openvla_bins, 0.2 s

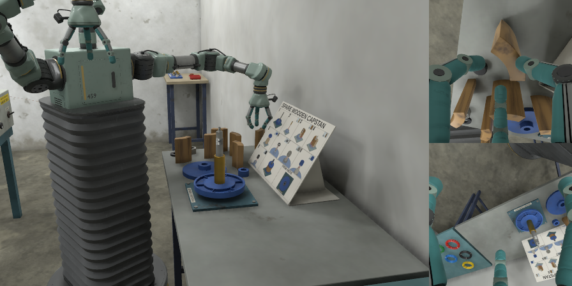R -377 -253 1181, 0 95 30, 74 -21 64, 142, tips 0 -82 147, 71 41 147, -71 41 147. L 198 -83 1818, -3 95 31, 87 18 -46, 44, tips 0 30 146, 26 -15 147, -26 -15 147. Base. Camera 599, 0 -95 -30

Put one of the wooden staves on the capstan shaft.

128 128 128 128 128 128 255 128 128 128 128 128 128 128 128 128 128 128 128 128 128 128 75 128 140 128 121 132 128 135 132 128 128 128 128
